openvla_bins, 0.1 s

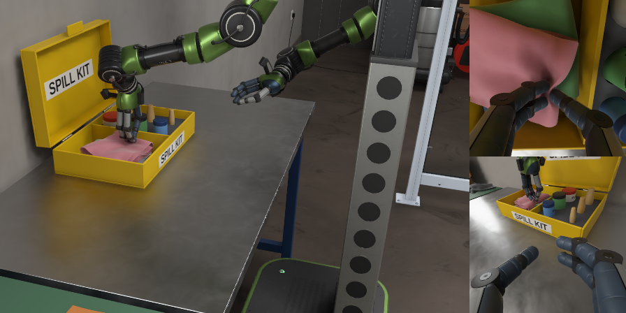R 14 -176 1722, -87 46 -18, -38 -41 83, 23, tips 0 -20 146, 12 19 147, -12 20 147. L -290 -58 1579, -4 90 43, 38 -38 84, 0, tips 0 11 147, 12 -6 148, -12 -6 147. Base. Camera 713, 4 -90 -43

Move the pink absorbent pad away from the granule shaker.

128 128 128 128 128 128 45 128 128 128 128 128 128 128 128 128 128 125 125 128 126 127 0 128 128 128 128 128 128 128 128 128 128 128 128
